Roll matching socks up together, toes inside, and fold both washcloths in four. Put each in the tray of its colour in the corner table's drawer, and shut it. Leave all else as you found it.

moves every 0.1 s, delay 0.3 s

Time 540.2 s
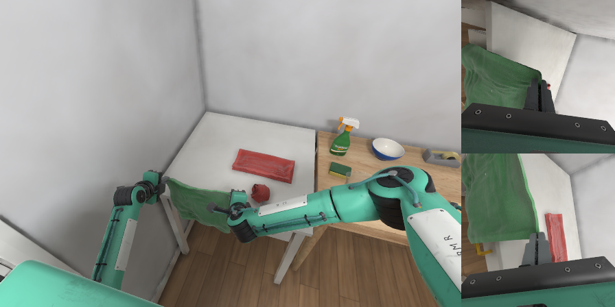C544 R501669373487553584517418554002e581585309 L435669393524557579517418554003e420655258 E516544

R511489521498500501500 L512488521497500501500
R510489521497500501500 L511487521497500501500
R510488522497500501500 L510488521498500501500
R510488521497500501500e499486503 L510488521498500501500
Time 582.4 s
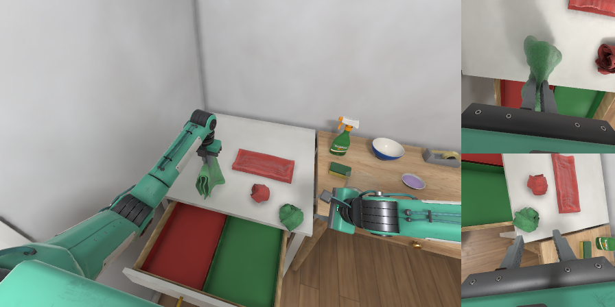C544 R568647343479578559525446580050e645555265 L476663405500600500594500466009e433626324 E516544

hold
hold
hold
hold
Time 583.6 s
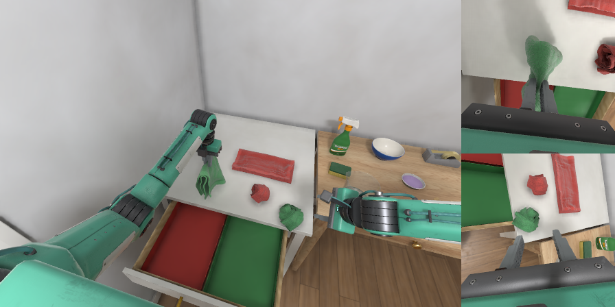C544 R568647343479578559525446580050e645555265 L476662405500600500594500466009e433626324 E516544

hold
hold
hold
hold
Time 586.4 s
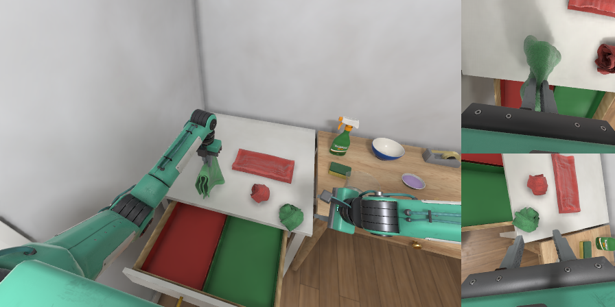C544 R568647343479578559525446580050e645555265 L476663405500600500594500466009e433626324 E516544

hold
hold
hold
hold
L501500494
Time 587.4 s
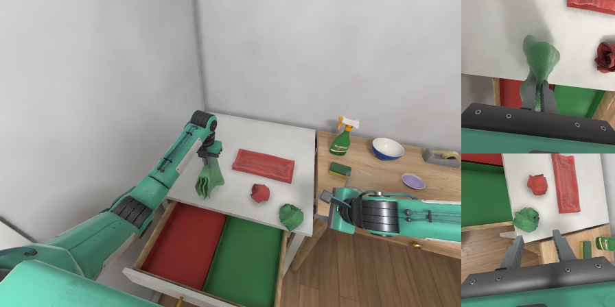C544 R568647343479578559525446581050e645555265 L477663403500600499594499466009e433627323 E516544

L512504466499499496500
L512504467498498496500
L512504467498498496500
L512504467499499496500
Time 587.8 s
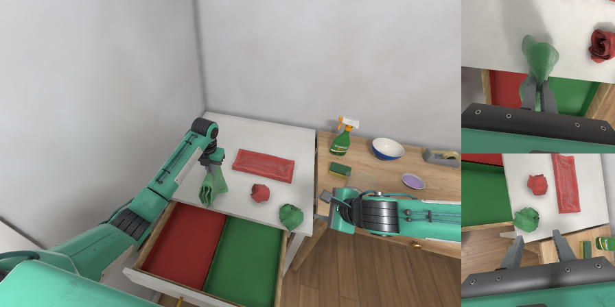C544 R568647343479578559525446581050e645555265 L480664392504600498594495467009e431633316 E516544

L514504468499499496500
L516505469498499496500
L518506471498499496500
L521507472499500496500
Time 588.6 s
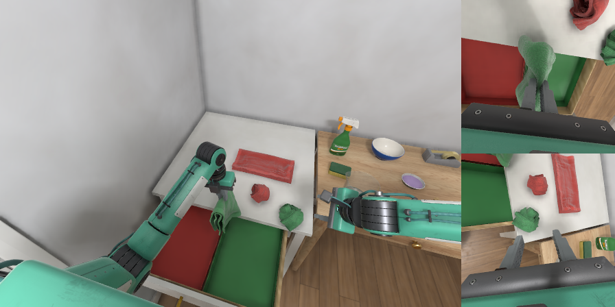C544 R568647344479578559525446580050e645555266 L493669366516599495594484471009e433646298 E516544

L524507475499500495500
L523507475499500496500
L523507475499500496500
L524508476499500496500
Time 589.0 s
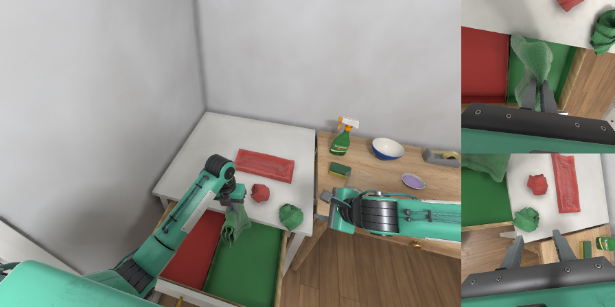C544 R568647344479578559525446580050e645555266 L503673355521597493593478471009e437649290 E516544

L525509478499500496500
L525511480499500496500
L527512483499500496500
L528513486
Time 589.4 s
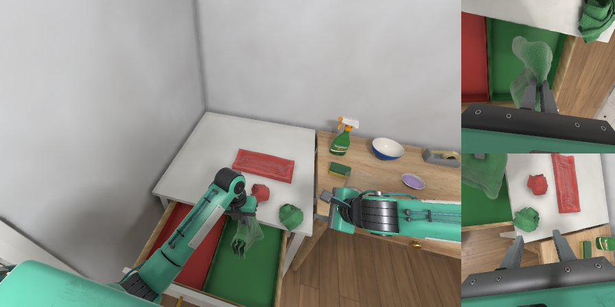C544 R568647344479578559525446580050e645555266 L513677345527596492592472471009e441652283 E516544

L528514488500500498500
L528514490500500498500
L524512492
L520509493500500498500
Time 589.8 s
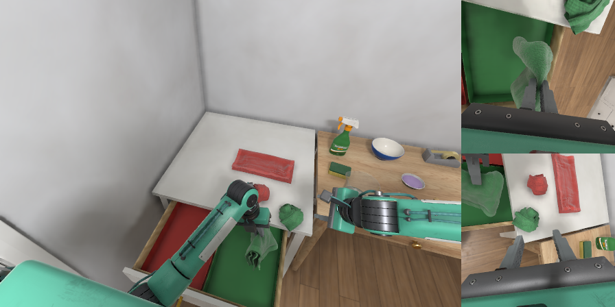C544 R568647344479578559525446580050e645555266 L525682338530595490591468472009e447653278 E516544

L515507495
L510505496
hold
hold
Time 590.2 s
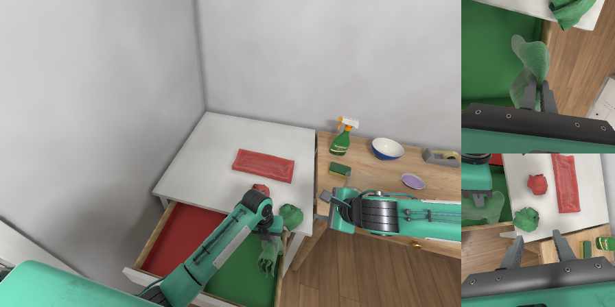C544 R568647344479578559525446580050e644555266 L536688334532594490590466472009e453653276 E516544

hold
hold
hold
hold
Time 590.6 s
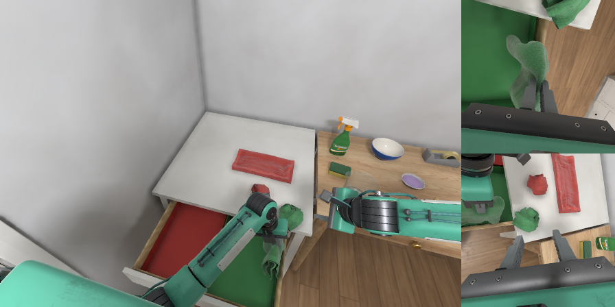C544 R568647344479578559525446580050e644555266 L539690333533594490590466472009e455653275 E516544

hold
hold
hold
hold
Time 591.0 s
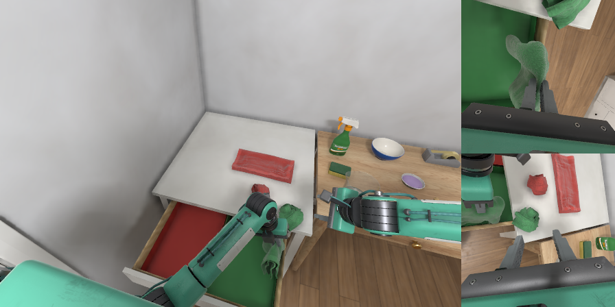C544 R568647344479578559525446580050e645555266 L539690333533594490590466472009e454653275 E516544

L499499500
hold
hold
hold
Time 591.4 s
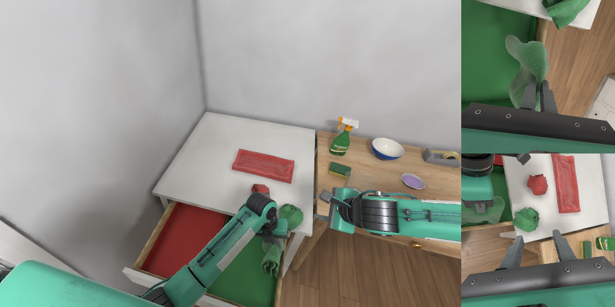C544 R568647344479578559525446580050e645555266 L539690333533594490590466472009e455653275 E516544

hold
hold
hold
L500507499
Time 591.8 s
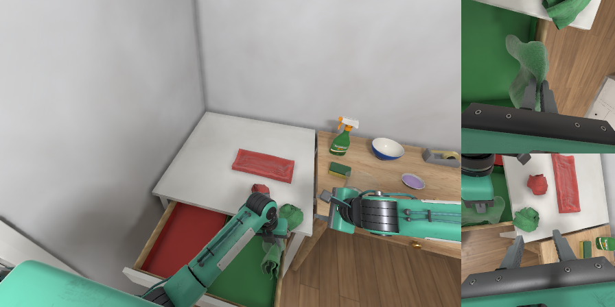C544 R568647344479578559525446580050e645555266 L539690333533594490590466472009e455653275 E516544

L499516499
L492523501499500498500
L483526505499500496500
L474524507498500495500
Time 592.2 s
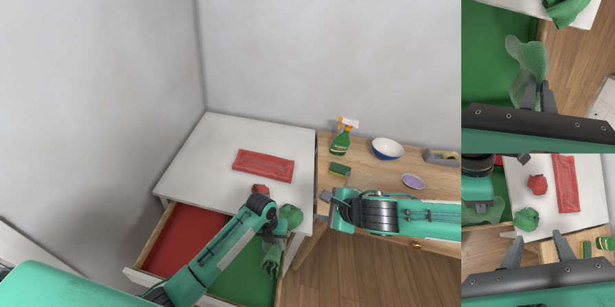C544 R568647344479578559525446580050e645555266 L539691333533594490590466472009e455653275 E516544

L469521508498500495500
L468521508499500495500
L469523509499499495500
L470524508499499495500
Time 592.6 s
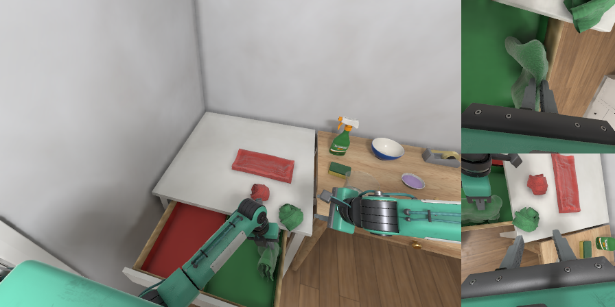C544 R568647344479578559525446580050e644555266 L533701335536592488588462472009e449654274 E516544

L471524507498500494500
L471524508498500494500
L471525508499500495500
L471526507499500495500
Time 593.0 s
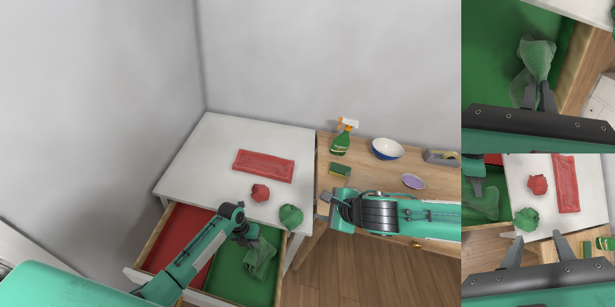C544 R568647344479578559525446580050e645555266 L520711339543589486585455474009e440655273 E516544

L473525507499500496500
L478521506499500497500
L485515504
L492507502
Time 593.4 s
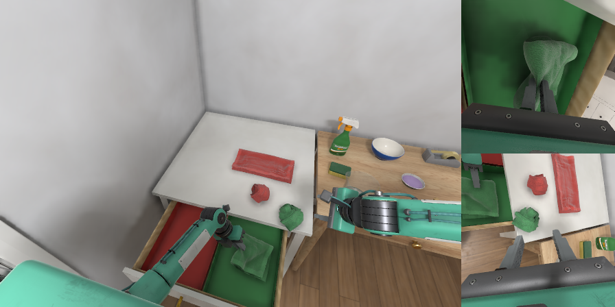C544 R568647344479578559525446580050e645555266 L508722343550585484582448475009e434654274 E516544

hold
hold
hold
hold
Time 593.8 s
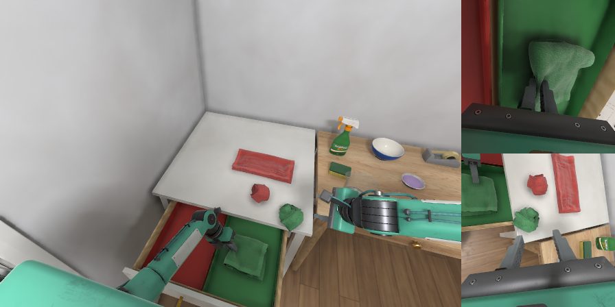C544 R568647344479578559525446580050e645555266 L501729345552584483580446475009e432654276 E516544

hold
L500499499
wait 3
L500499499500500498500
L500498499499500496500
L500496499498500493500
L500494500498500491500
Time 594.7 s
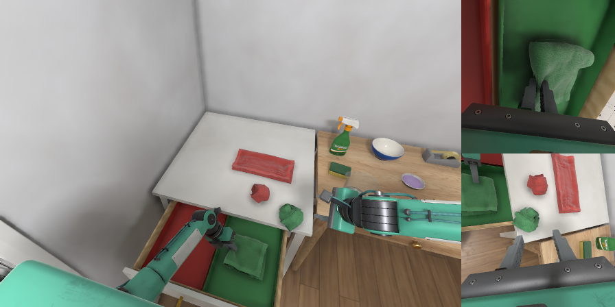C544 R568647344479578559525446580050e645555266 L501729345552584483580446475009e432654276 E516544

L500494499497500489500
L500494499497500489500
L500493499497500489500
L500493499497500489500
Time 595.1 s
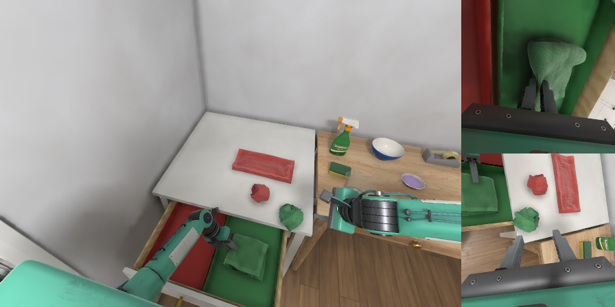C544 R568647344479578559525446580050e645555266 L502728345560578481574437477008e432654276 E516544

L500494499497500489500
L500495500497500489500
L499495499497500489500
L499495499497500489500
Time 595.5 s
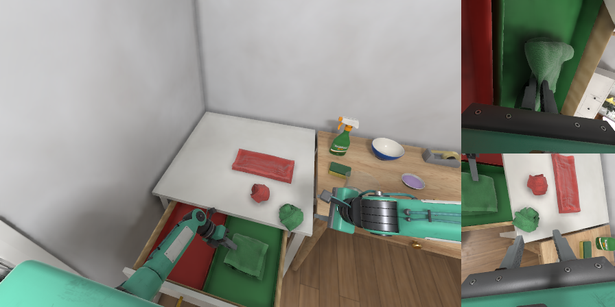C544 R568647344479578559525446580050e645555266 L502725345572566478563425480008e432654276 E516544

L499495499497500489500
L500495500497500489500
L499496500497500489500
L498496500497500489500
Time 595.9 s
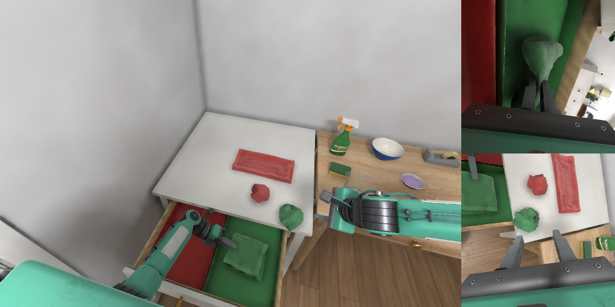C544 R568647344479578559525446580050e645555266 L502724345581553475550415484008e433653278 E516544

L496496500497500491500
L495497501
L493499501
L493499501500500499500
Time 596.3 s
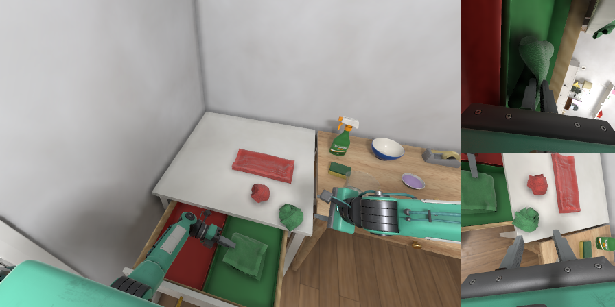C544 R568647344479578559525446580050e645555266 L501722345588538473536408488008e435652282 E516544

L494499500
L494499501
L494499501
L494499501
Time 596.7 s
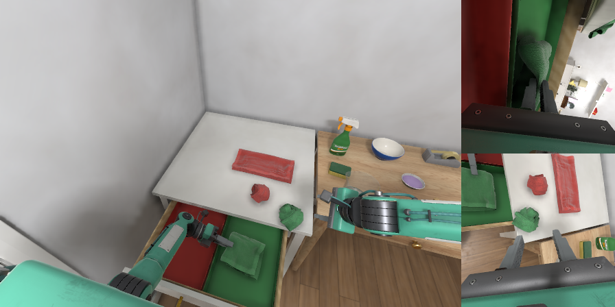C544 R568647344479578559525446580050e645555266 L499722346589536473534407489008e435652284 E516544

L495499500
hold
hold
hold
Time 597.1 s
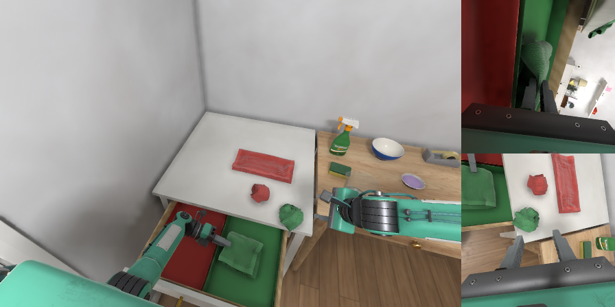C544 R568647344479578559525446580050e645555266 L497722346589536472534407489008e434651285 E516544

L499496500500500501500
L499493500501500503500
L498490500502500506500
L498487499502500508500
L498483500503500510500
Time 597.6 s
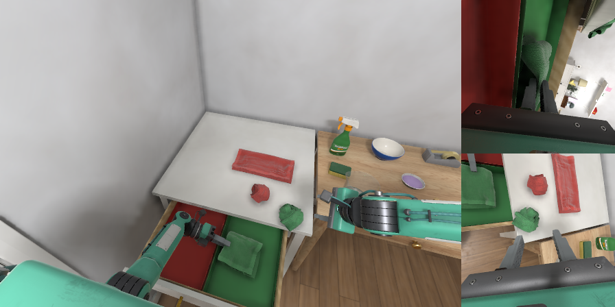C544 R568647344479578559525446580050e645555266 L496721346589536473535407489008e433651284 E516544

L497480500503500511500
L497479500504500512500
L496480500504500512500
L495481501504500513500
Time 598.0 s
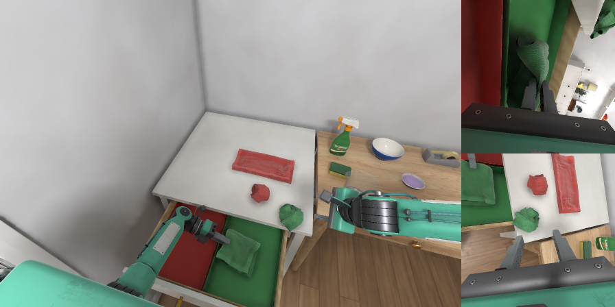C544 R568647344479578559525446580050e645555266 L496716347584548474546412486008e429653278 E516544

L494482501504500513500
L494482501504500513500
L493482501503500513500
L492482501503501513500
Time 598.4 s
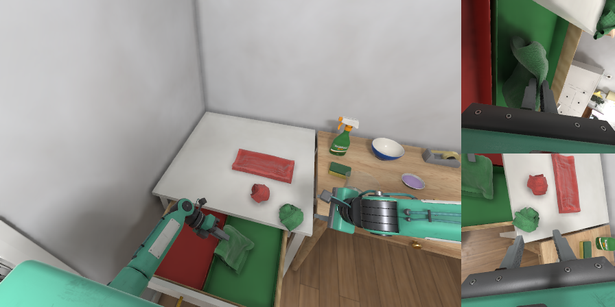C544 R568647344479578559525446580050e645555266 L494708347574564477561423481008e424653274 E516544

L493483502504501513500
L493483501504500513500
L491483502504500513500
L490486502504500513500
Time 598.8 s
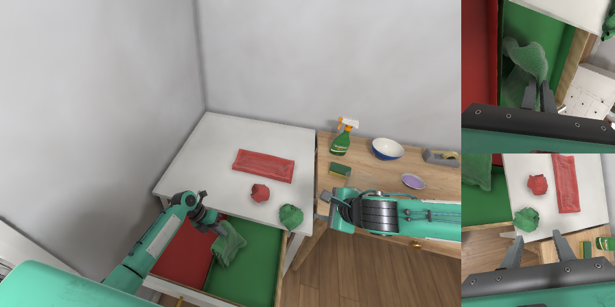C544 R568647344479578559525446580050e645555266 L491701348560578481574437477008e419652274 E516544

L487489503504500513500
L485492504504500513500
L483493504504500513500
L483494504504500513500
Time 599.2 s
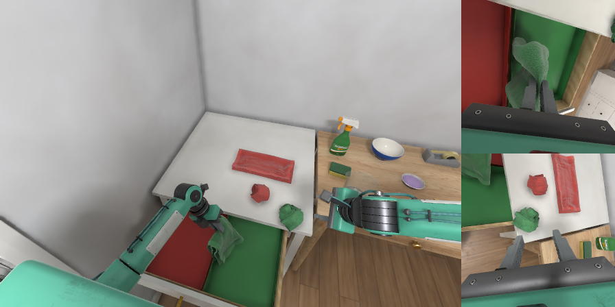C544 R568647344479578559525446580050e645555266 L488694349544589486585454474008e416651277 E516544

L482495504504500513500
L484501504504501514504
L486507503503500513500
L489512503503500511500
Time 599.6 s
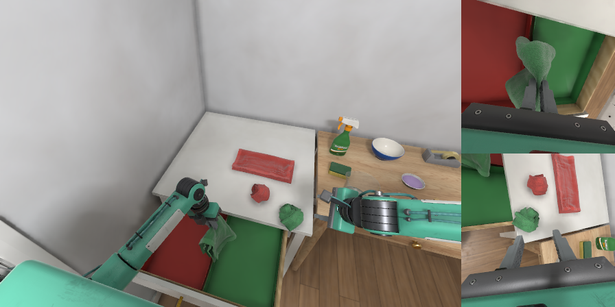C544 R568647344479578559525446580050e645555266 L481691351526596492592473472008e413649281 E516544

L491515502503500510500
L494513501503500508500
L496509500502500505500
L498505499
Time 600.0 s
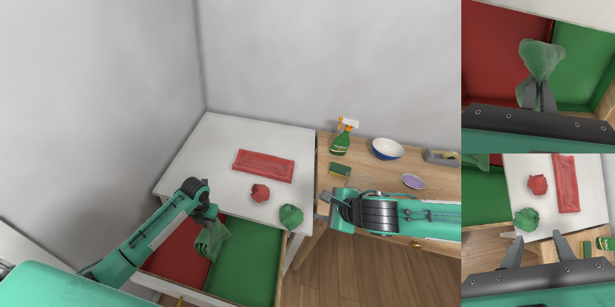C544 R568647344479578559525446580050e645555266 L476694353509600497595491470008e412648284 E516544

hold
hold
hold
hold
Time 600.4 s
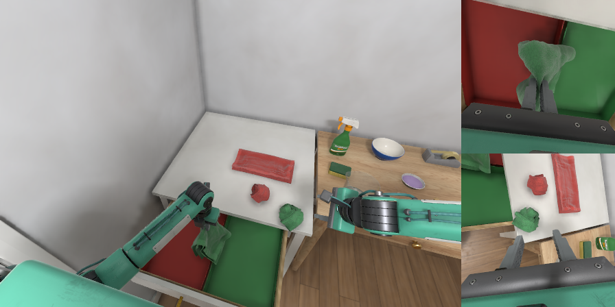C544 R568647344479578559525446580050e645555266 L474698354501600500595499470008e412648284 E516544

hold
hold
hold
hold
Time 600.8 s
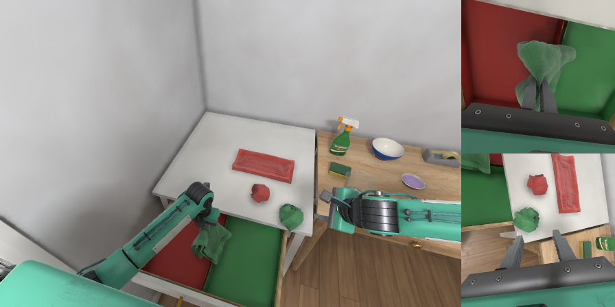C544 R568647344479578559525446580050e645555266 L474699354501600500595499470008e412648284 E516544

hold
hold
hold
hold
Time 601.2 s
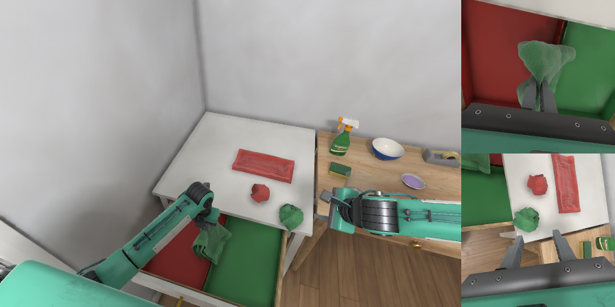C544 R568647344479578559525446580050e645555266 L474698354501600500595499470008e412648284 E516544

hold
hold
hold
hold
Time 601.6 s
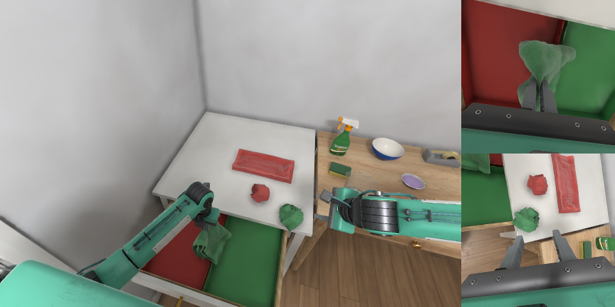C544 R568647344479578559525446580050e645555266 L474698354501600500595499470008e412648284 E516544

hold
hold
hold
hold
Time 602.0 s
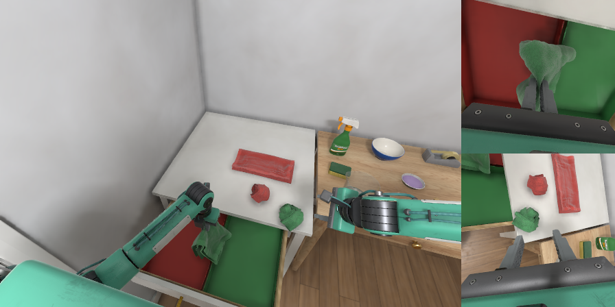C544 R568647344479578559525446580050e645555266 L474698354501600500595499470008e412648284 E516544

hold
hold
hold
hold
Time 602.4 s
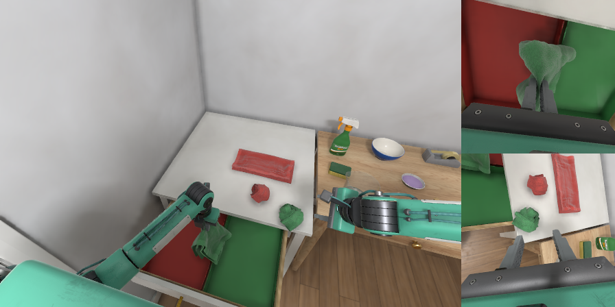C544 R568647344479578559525446580050e645555266 L474698354501600500595499470008e412648284 E516544

hold
hold
hold
Le505501500
